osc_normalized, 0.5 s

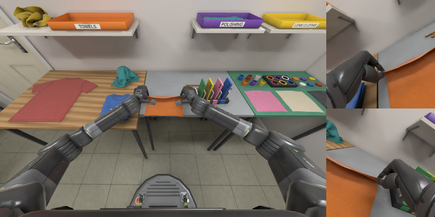R 620 -122 59, 49 21 -85, 87 -1 50, 0, tips 15 40 125, 16 53 126, 6 45 63, -10 43 56, -22 42 51. L 626 101 58, 49 -17 -85, -87 1 -50, 0, tips 14 -36 124, 17 -47 124, 7 -45 62, -10 -43 56, -22 -42 51. Base. Head 0 47. Camera 106 0 563, 63 0 -78, 0 -100 0

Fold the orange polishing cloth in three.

[-0.139, -0.001, -0.164, 0.001, -0.276, 0.000, 1.00, 0.000, 0.000, 0.000, 0.000, 0.000, 0.000, 0.000, 0.000, 0.000, 0.000, 0.000, 0.000, 0.000, 0.000, 0.000, -0.116, 0.001, -0.162, 0.001, -0.277, 0.001, 1.00, 0.000, 0.000, 0.000, 0.000, 0.000, 0.000, 0.000, 0.000, 0.000, 0.000, 0.000, 0.000, 0.000, 0.000, 0.000, 0.000, 0.000, 0.000, 0.000, 0.000]
